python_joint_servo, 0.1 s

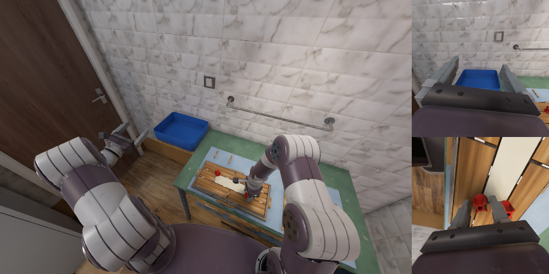R joints -7 26 38 103 0 13 84, 380 -151 68, 0 0 -100, 98 22 0, 46. L joints 60 -4 59 91 -70 -82 -160, 443 431 400, 98 -16 7, -14 -97 -21, 94. Torso joints 763. Base. Camera 22 17 823, 70 14 -70, 19 -98 0
right.servo_j([-0.116, 0.449, 0.671, 1.798, 0.001, 0.222, 1.465])
right.gripper.move(0.046)
left.servo_j([1.041, -0.074, 1.030, 1.581, -1.222, -1.425, -2.788])
left.gripper.move(0.094)
torso.move(0.763)
base.move(0.000, 0.000, 0.000)

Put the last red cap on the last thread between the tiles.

right.servo_j([-0.114, 0.443, 0.671, 1.803, 0.002, 0.223, 1.465])
